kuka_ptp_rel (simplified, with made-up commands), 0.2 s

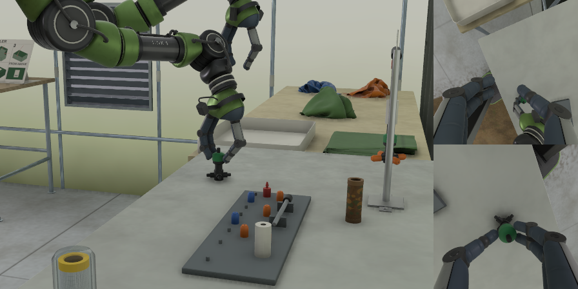R joints -34 23 63 -33 -80 -100, 546 33 59, -11 6 -99, -73 67 12, 25, tips 0 -20 143, 12 21 146, -12 22 146. L joints 3 21 99 25 -95 140, 603 210 254, -7 7 -99, 71 -70 -10, 38, tips 0 28 145, 12 -27 147, -12 -27 147. Torso joints 819. Base. Camera 453 -1258 380, 6 97 -22, 100 -6 1

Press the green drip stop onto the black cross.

R: GRIP(40.5)
R: SET_thumb({thumb_x 0.0, thumb_y -9.6, thumb_z 3.0})
R: SET_index({index_x 0.0, index_y 5.7, index_z 1.1})
R: SET_middle({middle_x 0.0, middle_y 5.7, middle_z 1.1})
L: GRIP(38.3)
